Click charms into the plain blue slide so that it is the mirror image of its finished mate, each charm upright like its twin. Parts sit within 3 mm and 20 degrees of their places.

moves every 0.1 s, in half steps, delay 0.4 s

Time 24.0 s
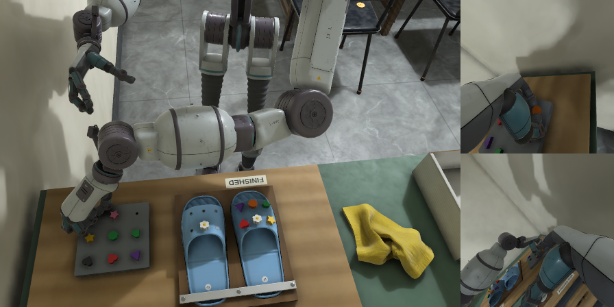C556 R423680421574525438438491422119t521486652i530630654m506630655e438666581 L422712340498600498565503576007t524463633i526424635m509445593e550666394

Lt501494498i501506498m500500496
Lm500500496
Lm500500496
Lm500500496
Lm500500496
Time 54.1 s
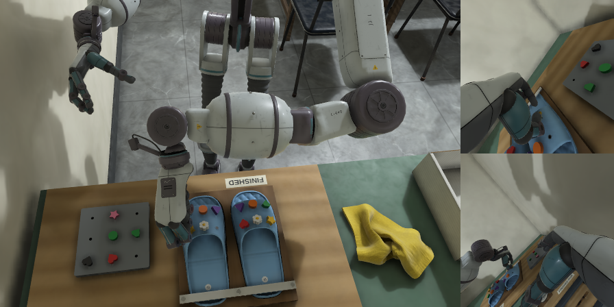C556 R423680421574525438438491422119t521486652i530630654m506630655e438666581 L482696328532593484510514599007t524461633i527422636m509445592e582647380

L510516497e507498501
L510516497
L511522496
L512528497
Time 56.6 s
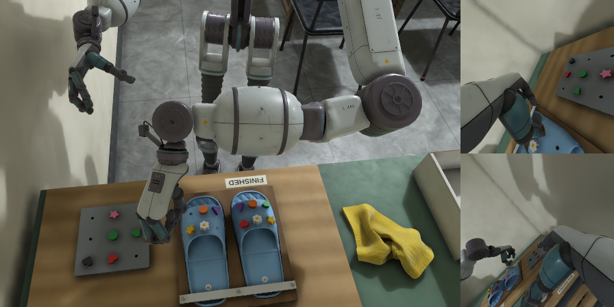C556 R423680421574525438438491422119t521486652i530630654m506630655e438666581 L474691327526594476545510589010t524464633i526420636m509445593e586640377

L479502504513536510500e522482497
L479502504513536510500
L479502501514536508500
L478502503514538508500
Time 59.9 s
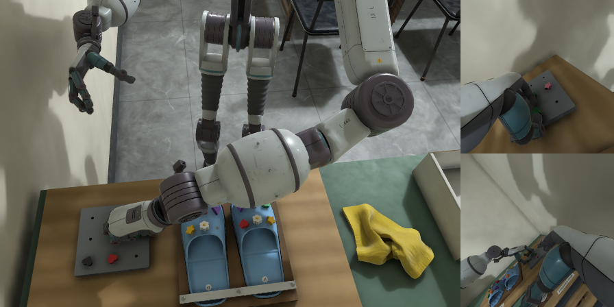C556 R423680421574525438438491422119t521486652i530630654m506630655e438666581 L449712330493600499599507514010t524464633i526420635m509445593e581639375

Lt500497500i500504500
Lt500502500i499500500
L500500500t500500499i500501499m500500498
L500500500t500497498i500503498m500501496
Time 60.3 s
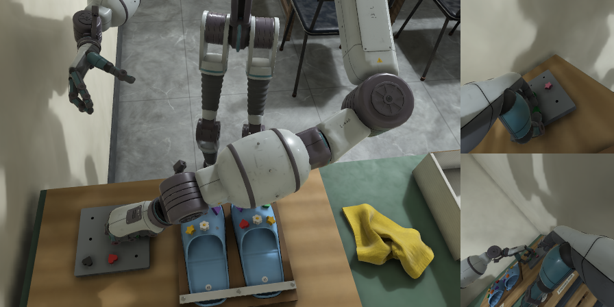C556 R423680421574525438438491422119t521486652i530630654m506630655e438666581 L449712330493600499599507514005t524460633i527424635m509445593e581639375

Li501504498
Lt501494498i501505498m500500496
Lm500500496
Lm500500496
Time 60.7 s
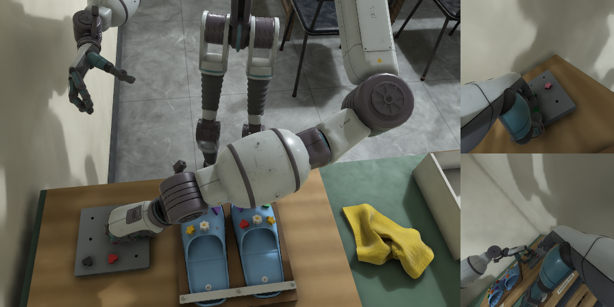C556 R423680421574525438438491422119t521486652i530630654m506630655e438666581 L449712330493600499599507515005t524461633i527426635m509445592e581639375

Lm500500496
Lm500500496
L500494500m500500496
L500484500
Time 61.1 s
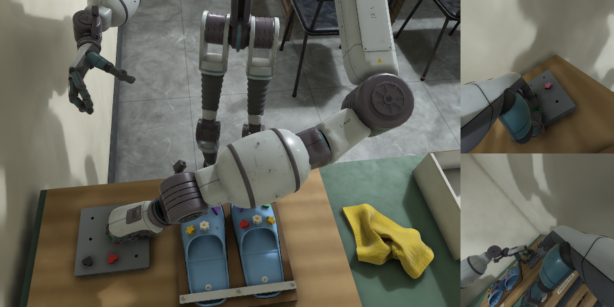C556 R423680421574525438438491422119t521486652i530630654m506630655e438666581 L449712330493600499599507515003t524459633i527427635m509446587e581639375

L500464500m500499497e507476491
L500446500
L508434503497494498500
L523434510493484492500
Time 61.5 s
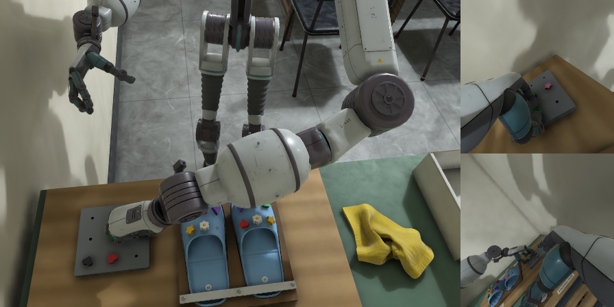C556 R423680421574525438438491422119t521486652i530630654m506630655e438666581 L449711330493600499599507515003t524459633i527426635m509446582e581639375

L536446516490476487500
L542466518490470484500
L542486521491468483500
L543492516488466483500e521488499
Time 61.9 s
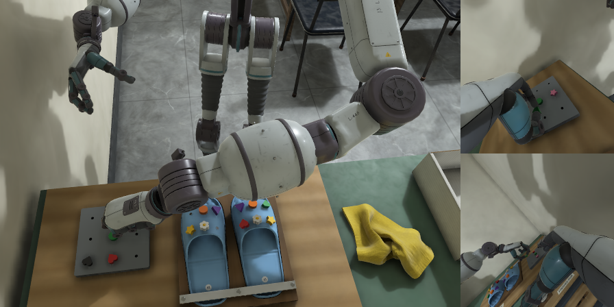C556 R423680421574525438438491422119t521486652i530630654m506630655e438666581 L450700331494600497598507517003t524459633i527426635m509445579e584633373

L542492515488468483500e514488498
L543494516488468483500
L544492519488468483500
L544492519488466483500
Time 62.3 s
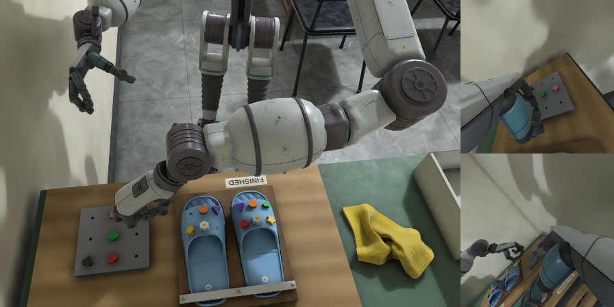C556 R423680421574525438438491422119t521486652i530630654m506630655e438666581 L459694334506599490593498537003t524459633i527426635m509445579e591628372

L542494518486466482500
L542496515488468480500
L540506514490472484500
L539520508493478487500e496504502
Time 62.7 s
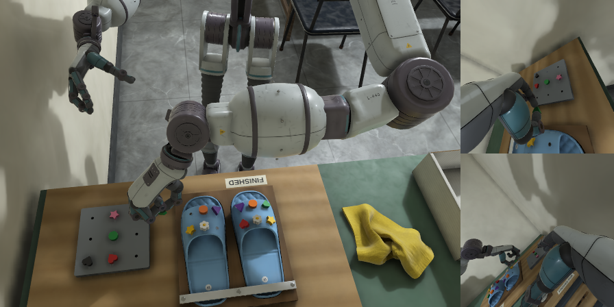C556 R423680421574525438438491422119t521486652i530630654m506630655e438666581 L469692337519597485582493557003t524459633i527426635m509445579e594626373

L535534504495486491500e502508504
L525534497
L514528498500498497500
L505512497
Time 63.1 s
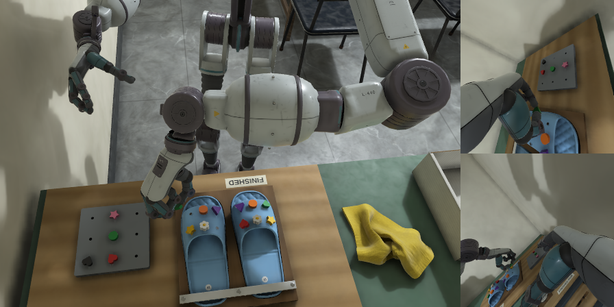C556 R422680421574525438438491422119t521486652i530630654m506630655e438666581 L478692340532593483567491574003t524459633i527426635m509445579e593627373

L500502500
hold
hold
L500504503499498502500
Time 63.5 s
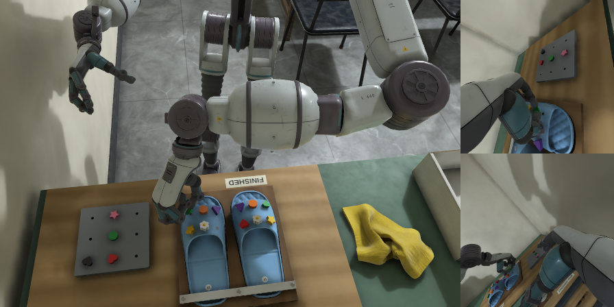C556 R423680421574525438438491422119t521486652i530630654m506630655e438666581 L482698340536592483563490577003t524459633i527426635m509445579e594629374

L499506504496496505500
L498510506495494503500
L499508504495494503500
L499506504
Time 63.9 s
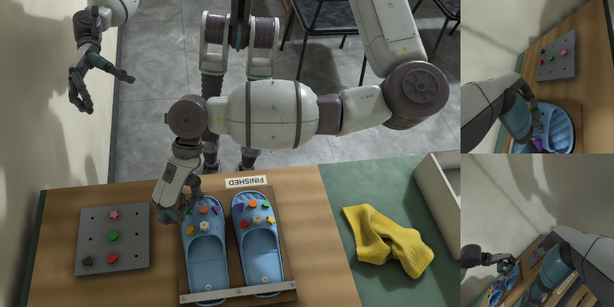C556 R423680421574525438438491422119t521486652i530630654m506630655e438666581 L482698340536591483563490577003t524459633i527426635m509445579e594629374

L503504500
L503506500
L504510498
L504512498
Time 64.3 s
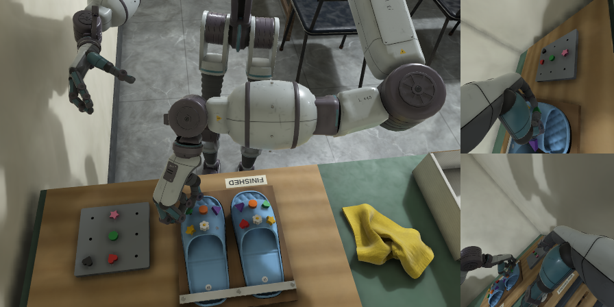C556 R423680421574525438438491422119t521486652i530630654m506630655e438666581 L482700341535592481560494580003t524459633i527426635m509445579e594632375

L504510498
hold
hold
hold
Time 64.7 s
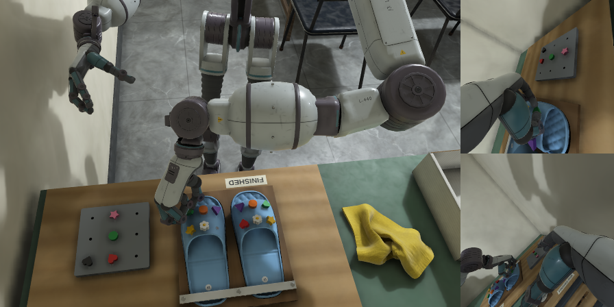C556 R423680421574525438438491422119t521486652i530630654m506630655e438666581 L483701340535592481560494580003t524459633i527426635m509445579e594632375

Lt500498499i500503499
Lt499500500i500501500
Lt500501500i500499500
hold
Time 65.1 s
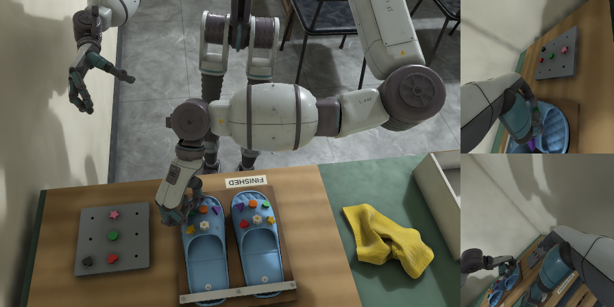C556 R423680421574525438438491422119t521486652i530630654m506630655e438666581 L483702340535592481560494580003t524459633i527426635m509445579e595633376

Lt501501500i500498500
Lt500502500
Lt500503500i500497500
hold
Lt500501500m500501504
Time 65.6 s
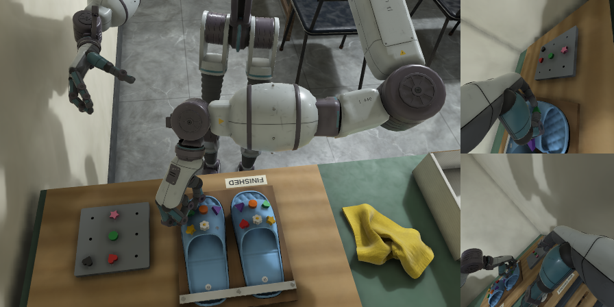C556 R423680421574525438438491422119t521486652i530630654m506630655e438666581 L483702340535592481560494580005t524460633i527425635m509445579e595633376

Li499499500m500501508
L499496502m500502509
L493486502m500500508
L487480497499502502500m500499505
L481482488496502502500m500499503e489488491
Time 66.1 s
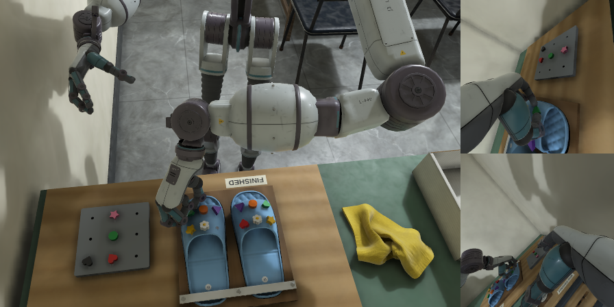C556 R423680421574525438438491422119t521486652i530630654m506630655e438666581 L483702340535592481560494580009t524463633i527422635m509446582e595633376

L484494485495502503500m500500502
L491504485495502503500i500499501
L500512490
L505514494
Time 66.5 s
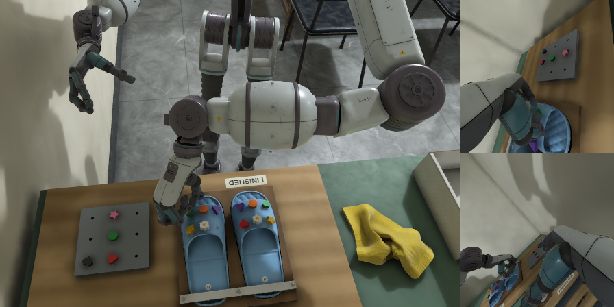C556 R423680421574525438438491422119t521486652i530630654m506630655e438666581 L482699340534592480560495580009t524463633i526422635m509446591e594632375

L507516498
L510520497t500500501
L511526496
L512532494
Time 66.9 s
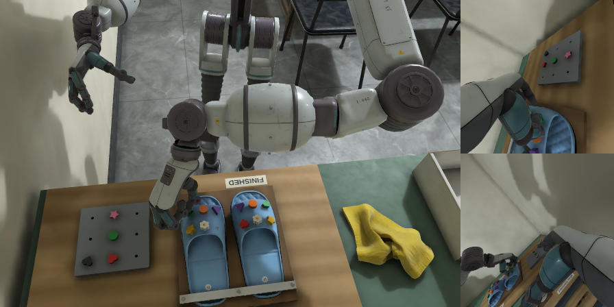C556 R423680421574525438438491422119t521486652i530630654m506630655e438666581 L480700337532592477561498579009t524463633i526421636m509446593e593632375

L512532494t501501504
Lt502502505
hold
Lt504503506
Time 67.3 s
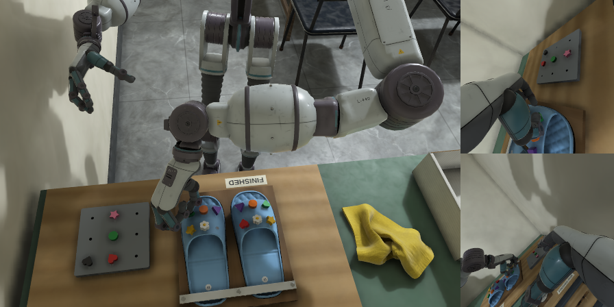C556 R422680421574525438438491422119t521486652i530630654m506630655e438666581 L481701338532592477561498579007t523461630i526421636m509446593e594633375

Lt504504507
L509524492t505507508i500498500
L499500494t505508508e498494496
L486474499t505509508e489484489
L479460504t504510507e486480489
L476452504t501505502
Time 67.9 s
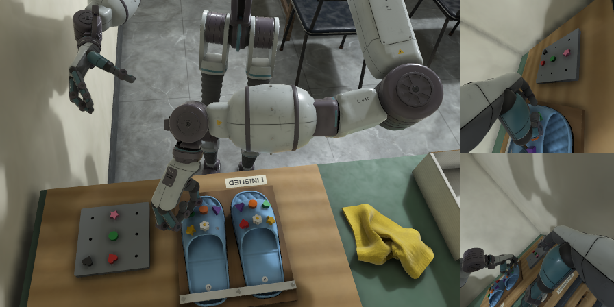C556 R423680421574525438438491422119t521486652i530630654m506630655e438666581 L481702338532592478561497579006t522460630i526421636m509446593e594633375

L468458495501492506500t498498497
L456472485504482511500t497495495
L445486472506474515500
L443496465506472518500
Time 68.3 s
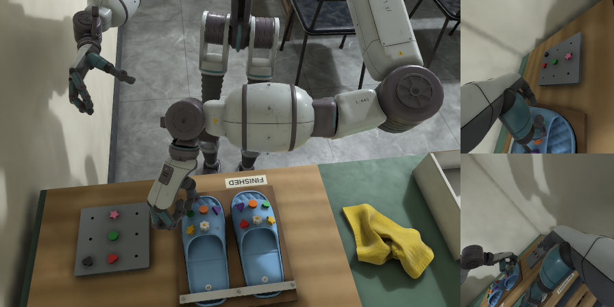C556 R423681420574525438438491422119t521486652i530630654m506630655e438666581 L479698337532592478561497579015t527468638i526419636m509446593e592631373

L444502464507470521500e446520501
L448502466507470521500
L448500466507470521500
L448504466507470521500
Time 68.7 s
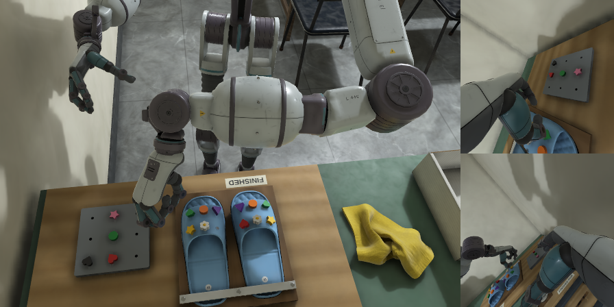C556 R423680421574525438438491422119t521486652i530630654m506630655e438666581 L470691335529594483553499585012t525466634i526419636m509446593e584631372

L446504465505470519500
L444506464505470519500e441516507
L442520464505472519500e439516510
L443536465505476517500
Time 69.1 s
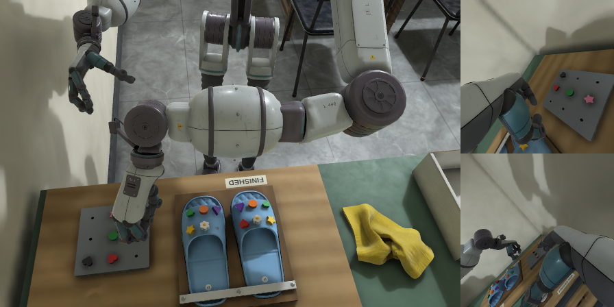C556 R423680421574525438438491422119t521486652i530630654m506630655e438666581 L459691328518598494533500594012t524465634i526419636m509446593e573635373

L453556473503486510500
L465564480499494504500
L477556487
L485538490
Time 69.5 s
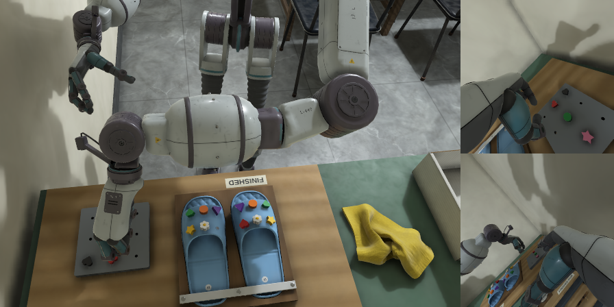C556 R423680421574525438438491422119t521486652i530630654m506630655e438666581 L447693321505600501513498599012t524465634i526419636m509446593e561639374

L494520495499500502500
hold
hold
hold
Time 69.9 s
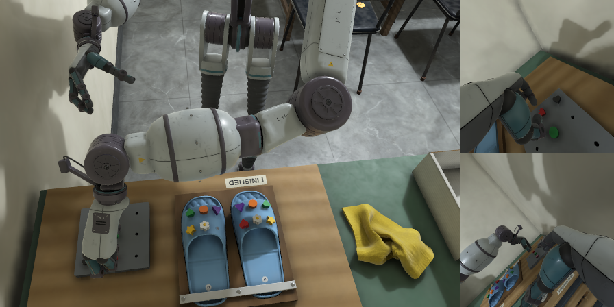C556 R422680421574525438438491422119t521486652i530630654m506630655e438666581 L439704317501600503506497600012t524465634i526419636m509446593e551644378

hold
L502510497
L505520494
L505524494500502500500e503502500
